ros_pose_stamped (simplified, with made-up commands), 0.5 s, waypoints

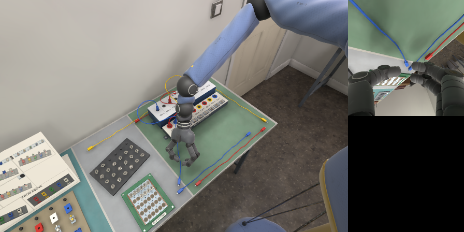R 570 -261 72, -4 57 -82, -95 23 20, 21, tips 0 -23 158, 15 21 160, -15 20 160. Base. Camera 494 119 921, 15 -60 -79, -98 -20 -4
pose: {position: {x: 0.5704, y: -0.2614, z: 0.0716}, orientation: {x: -0.566, y: 0.769, z: 0.250, w: 0.159}}
gripper: {position: 0.0209}
thumb: {thumb_x: 0.0000, thumb_y: -0.0227, thumb_z: 0.1583}
index: {index_x: 0.0152, index_y: 0.0211, index_z: 0.1603}
middle: {middle_x: -0.0152, middle_y: 0.0205, middle_z: 0.1602}
base: {forward: 0.0000, left: 0.0000, turn_left: 0.000}

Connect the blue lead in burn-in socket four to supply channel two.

pose: {position: {x: 0.5719, y: -0.2044, z: 0.0184}, orientation: {x: -0.555, y: 0.776, z: 0.253, w: 0.161}}
gripper: {position: 0.0208}
index: {index_x: 0.0152, index_y: 0.0216, index_z: 0.1603}
middle: {middle_x: -0.0152, middle_y: 0.0202, middle_z: 0.1596}
